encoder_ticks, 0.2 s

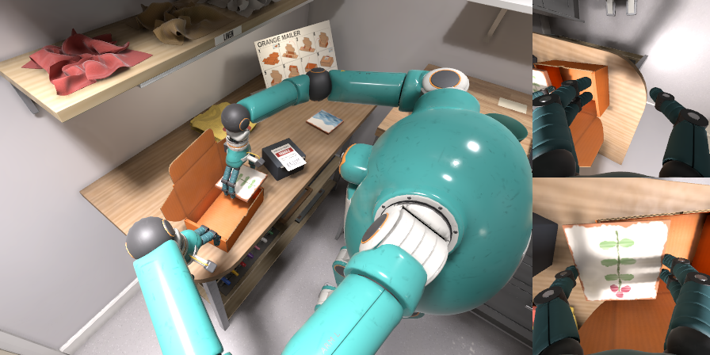R joints 92 17 -65 76 78 -95 -15, 463 75 907, -1 0 -100, 0 100 0, 114, tips 0 -69 146, 12 62 147, -12 62 147. L joints 29 83 -9 110 102 -87 -60, 390 354 944, 1 -33 -94, 0 94 -33, 82, tips 0 50 146, 12 -49 147, -12 -50 147. Torso joints 466. Base. Camera 118 538 1582, 32 -57 -76, -87 -50 2
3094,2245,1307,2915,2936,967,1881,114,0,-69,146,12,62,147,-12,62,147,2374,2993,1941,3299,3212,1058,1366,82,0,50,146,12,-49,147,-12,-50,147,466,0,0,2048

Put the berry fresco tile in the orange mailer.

3138,2131,1307,2739,2926,990,1818,99,0,-42,149,12,38,148,-12,38,149,2372,2993,1942,3299,3212,1059,1365,81,0,50,146,12,-49,147,-12,-49,146,466,0,0,2048
